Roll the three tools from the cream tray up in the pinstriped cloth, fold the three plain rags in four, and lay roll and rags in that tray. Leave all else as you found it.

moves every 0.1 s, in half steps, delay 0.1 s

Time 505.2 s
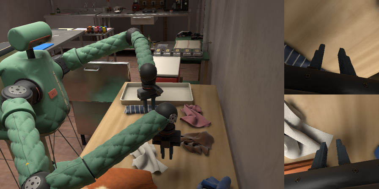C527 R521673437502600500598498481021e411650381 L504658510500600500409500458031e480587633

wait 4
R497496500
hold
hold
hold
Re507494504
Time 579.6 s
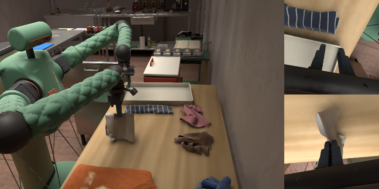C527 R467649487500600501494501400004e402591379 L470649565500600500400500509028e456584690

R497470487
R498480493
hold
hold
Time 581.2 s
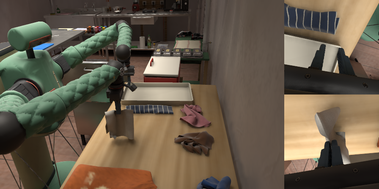C527 R467645485500600501494501400004e400591378 L470649565500600500400500509028e456584690

hold
hold
hold
hold
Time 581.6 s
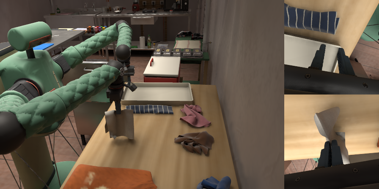C527 R467645485500600501494501400004e400591378 L470649565500600500400500509028e456584690

hold
L503496505
R497500503497500500500 L509494510
R498506506494500501500 L519490518
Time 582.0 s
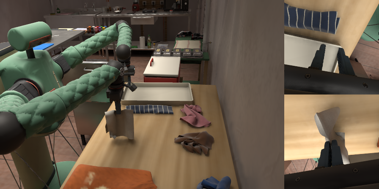C527 R467645485500600500494500400004e400590378 L471649566500600500400500509028e455584691

R498510509493500499500 L529486524
R500514513492500501500 L538484529
R499518517492500501500 L543486530
R501520521490500499500e539486528 L547488531
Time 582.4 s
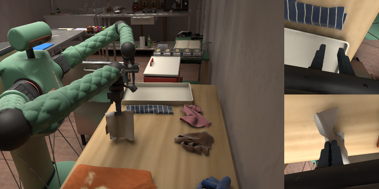C527 R467649487499600494494494400004e405589381 L479646572500600500400500509028e453586695

R499522523489500501500 L548490533
R500524531487500500500 L547490534e495508509
R501526537487500500500 L549492535e496510507
R499528541486500501500 L550492534e498510506
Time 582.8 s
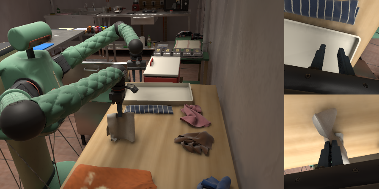C527 R468655493499599485493485401004e414585389 L490645579500600500400500509028e451587699

R501532545486500501500 L551494532
R503530547487500500500 L547496528
R501528545487500500500 L544496526
R501528543487500500500e564492564 L540496523
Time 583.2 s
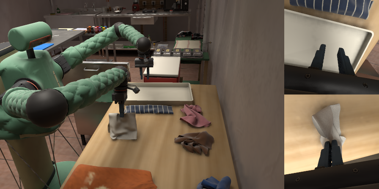C527 R469662503498597475494475403004e428583401 L501644585500600500400500509028e450589701

R501530543486500501500e564494567 L539496522
R501530543486500501500e563498571 L537498521
R503532544487500500500e560504571 L536498519
R503528544487500500500e557506569 L531496516
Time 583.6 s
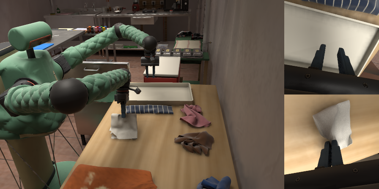C527 R470669513498594465494465407004e441581415 L510644590500600500400500509028e450591701

R500530544489500501500e556508573 L531496513
R501528545489498501500 L527496512
R501526545489500501500 L524496509
R501526545490500499500 L520496507
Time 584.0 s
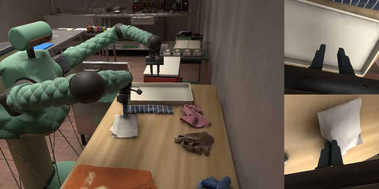C527 R471676523497590456494456410004e451581431 L516644593500600500400500509028e450591701

R501526545492500501500 L517496504
R502520541493500499500 L513496503
R501516537493500499500 L509496502
R499510526 L504496501
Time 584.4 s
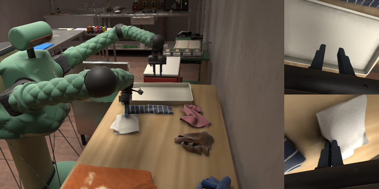C527 R471681532497587451494451413004e459583444 L520644594500600500400500509028e451592700

R498506514 L503496500
R499502504500500500500
hold
hold
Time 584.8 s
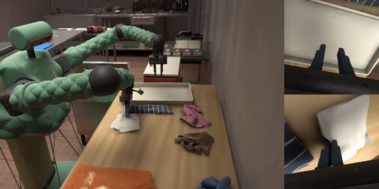C527 R472682534497587450494450414004e461584447 L521644594500600500400500509028e451592700

hold
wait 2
R498496496 L497496495
hold
L497496495
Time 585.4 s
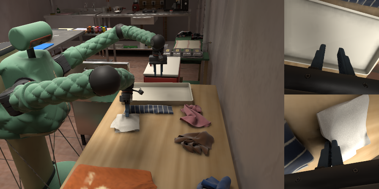C527 R472682534497587450494450414004e460584446 L521644594500600500400500509028e451592700

R497498497
hold
hold
R499500502
R497502503
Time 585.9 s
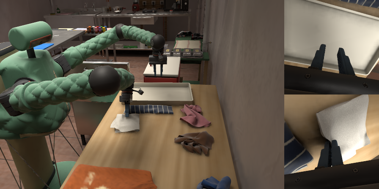C527 R471682534497587450494450414004e460584446 L520644594500600500400500509028e451592700

R497504503
R500504503
hold
hold
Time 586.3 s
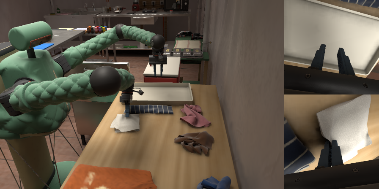C527 R472683535497587450494450414004e461585447 L520644594500600500400500509028e451592700

hold
R496498499500500500514
hold
R498498499
hold
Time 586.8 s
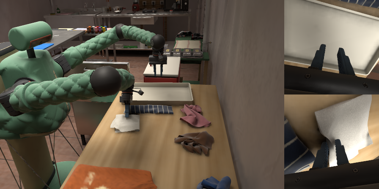C527 R472683535497587450494450414018e461585447 L520644594500600500400500509028e451592700

hold
hold
R499488504e502498507
R498478512503500500500e499490510
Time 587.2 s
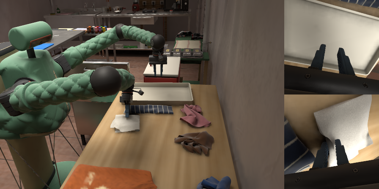C527 R472683535497587450495450414018e461584448 L521644594500600500400500509028e451592700

R499462517506500499500e497488503
R502448517510500498505
R514440502514500499500
R531438482517500498509
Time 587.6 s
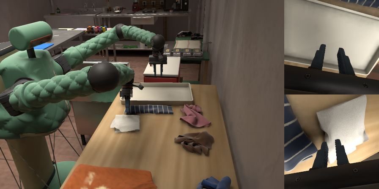C527 R473673538497590456494456410023e458580445 L520644594500600500400500509028e451591700

R551438464520500498500
R565444453520500498503
R572458451520500498500e470516436
R572472451518500500500e475520445
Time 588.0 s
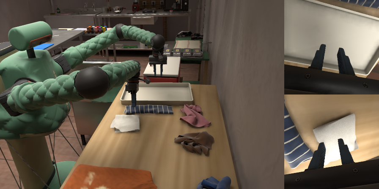C527 R485662531498595468494468406030e452580433 L520644593500600500400500509028e451592700

R568486450514500499500
R565494447510500498500
R563498446507500498500
R562496445507500498500e491524474
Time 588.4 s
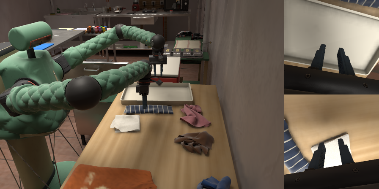C527 R500660520498597477494477403030e446584421 L521644594500600500400500509028e451592700

R564496442508500499500e491520477
R566496440508500499500
R567498439507502498500
R567500439507502498500 L498498499
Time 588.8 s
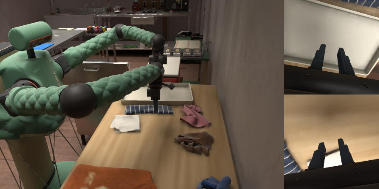C527 R516660506499599484493484402030e442589413 L520644594500600500400500509028e451592700

R566498440507500498500
R567496439510500498500e502524491
R568496440510500498500e505522497
R569496443507502498500e512524505
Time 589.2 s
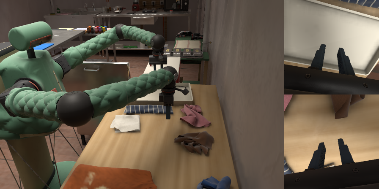C527 R531660493499600490493490401030e441593410 L521644594500600500400500509028e451592700

R568498447507502498500e518524513
R566498449507500498500
R567498451507500498500
R570498454507500498500
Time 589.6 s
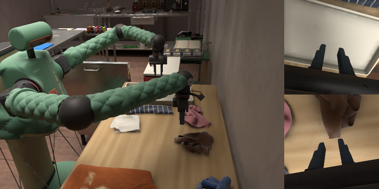C527 R546660481499600496492496400030e443597410 L521644594500600500400500509028e451592700

R571496458507500498500e533524533
R569500464506500499500e536520541
R569512467e543528549
R568526471e546536554
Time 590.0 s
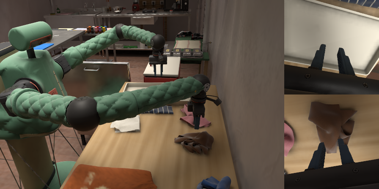C527 R562661473499600500492500400030e448600416 L521644594500600500400500509028e451592700

R563536474e546538557
R554536480
R538526485
R521512494
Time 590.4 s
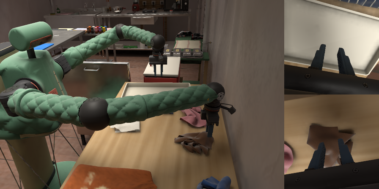C527 R574669468499600500492500400030e455606424 L521644594500600500400500509028e451592700

R507504498500502497500
R500500500
hold
hold
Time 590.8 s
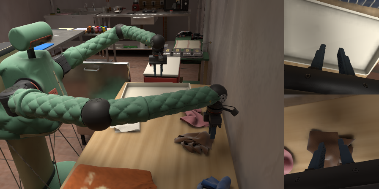C527 R576670468500600500491500400030e455606424 L520644594500600500400500509028e451592700

hold
hold
R496500499
R496506499
R498514499
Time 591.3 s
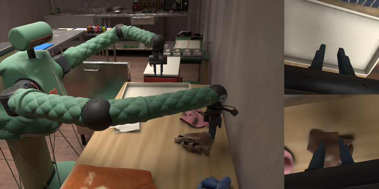C527 R575671468500600500491500400030e455607424 L521644594500600500400500509028e451592700

R498522499
R496526499
R496530499
R498532499e515524520
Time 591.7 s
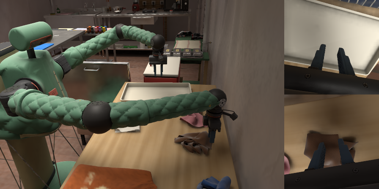C527 R575676468500600500491500400030e455609424 L521644594500600500400500509028e451592700

R497532497
R496528499
R496524499
R498516499500498500500
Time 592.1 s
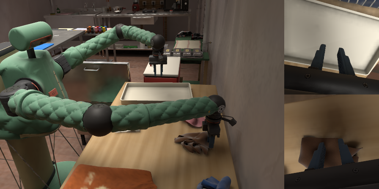C527 R575684468500600500491500400030e456613424 L521644594500600500400500509028e451592700

R498508499
hold
hold
hold
hold
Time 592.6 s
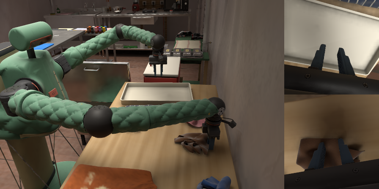C527 R575685468500600500492500400030e456614424 L521644594500600500400500509028e451592700

R498500499
R498502499
R497504500
R497504500
hold
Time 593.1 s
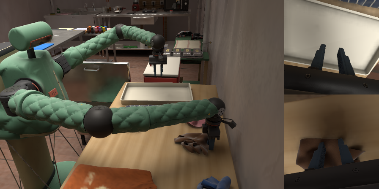C527 R575686467500600500492500400030e456614424 L520644594500600500400500509028e451592700

R497504500500500500495
hold
hold
hold
R497504497500500500495
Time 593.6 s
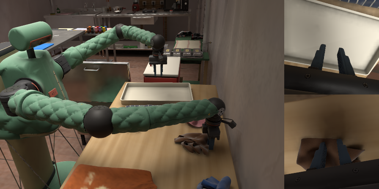C527 R575686468500600500492500400025e456614424 L521644594500600500400500509028e451592700

hold
R497504497498500499495
hold
R497504497500500500494
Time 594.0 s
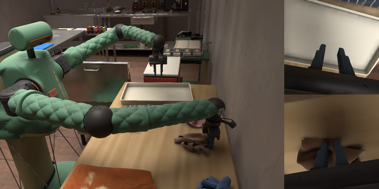C527 R575686468500600500492500400016e456614424 L521644594500600500400500509028e451592700

hold
R496504499500500500496
hold
hold
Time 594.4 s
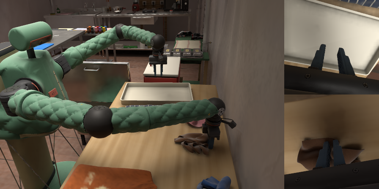C527 R575686468500600500492500400009e456614424 L521644594500600500400500509028e451592700

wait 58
R496498499
hold
R497494497
R496488499
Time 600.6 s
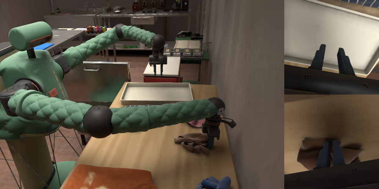C527 R575686468500600500492500400008e456614423 L521644594500600500400500509028e451592700

R496482499499502502500
R496476499499502502495
R494472501
R494472501
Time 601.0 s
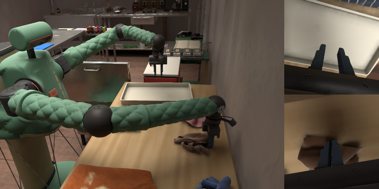C527 R575682467499600500491500400002e455612423 L521644594500600500400500509028e451592700

R496476499
R496480499
R496486499
R497490500
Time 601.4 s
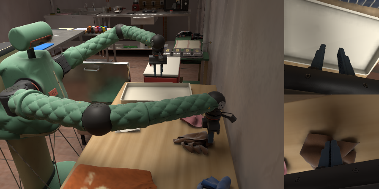C527 R574678468499600500491500400002e455611423 L521644594500600500400500509028e451592700

R498494499
hold
hold
hold
R494488501
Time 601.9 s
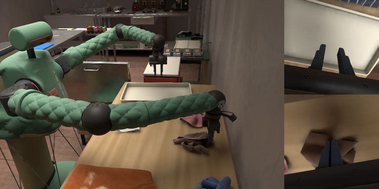C527 R574677468499600500491500400002e455610423 L521644594500600500400500509028e451592700

R492478501e510498516
R487460503e507490514
R482442503e499482507
R475428502e496478502
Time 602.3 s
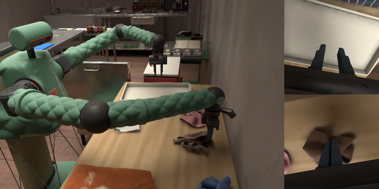C527 R572670468500600500491500400002e453606422 L521644594500600500400500509028e451592700

R472422503500500500500e494476501
R469420506e496476502
R468422504500500500500e494476501
R466422503e491476498
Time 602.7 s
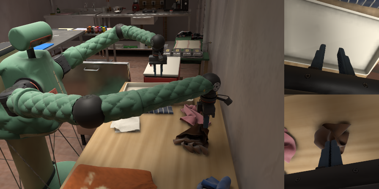C527 R566653469500600499491500400002e449598418 L521644594500600500400500509028e451592700

R463424503e493476499
R463424503e492474501
R461424504e490474499
R458426504e488474498
